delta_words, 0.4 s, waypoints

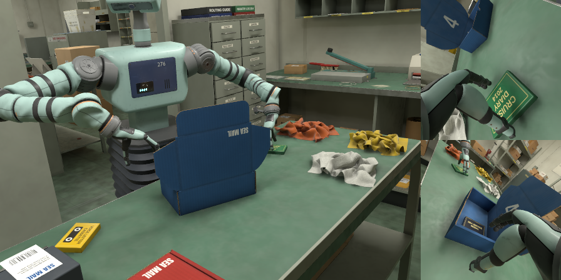R -218 362 944, 13 99 8, 99 -14 9, 72, tips 12 -3 104, 17 81 105, 3 81 105. L 212 479 1330, 19 98 -8, 35 0 94, 81, tips 13 10 103, 18 -87 105, 4 -89 105. Base. Camera 510, -2 32 95, 100 7 0

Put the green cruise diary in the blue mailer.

R right 0 open 1t500499500i500500500m500500500 L down 15 tipaway 0t500500500i500498499m500500500 B500500500
